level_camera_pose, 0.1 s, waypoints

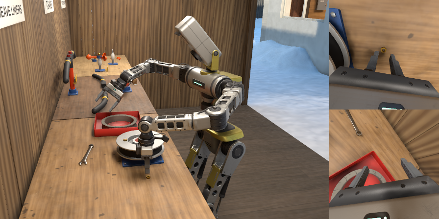R -350 583 1724, -60 71 -37, -80 -54 27, 90. L -73 704 1210, 1 100 0, 6 0 -100, 32. Base. Camera 753, 0 33 94, 100 0 0
R412646681440571463420446527090 L482676553501600500506500400032 B500500500

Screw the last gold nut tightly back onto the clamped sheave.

L482679553501600500506500400032
